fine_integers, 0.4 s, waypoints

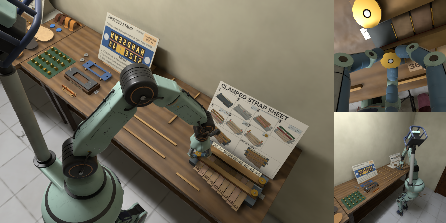R 375 -267 884, 0 0 -100, -78 -63 0, 22, tips 0 -19 145, 19 6 145, -14 12 145. Base. Camera -167 -527 1954, 47 39 -79, 64 -77 0
37540,-26694,88448,28338,-13544,88,2237,0,-1920,14518,1896,587,14545,-1369,1243,14492,0,0,0

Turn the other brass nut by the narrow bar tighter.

37621,-26791,88548,28287,-13647,88,699,100,778,12820,-2049,-377,11744,1046,-1786,11905,4,-8,-2
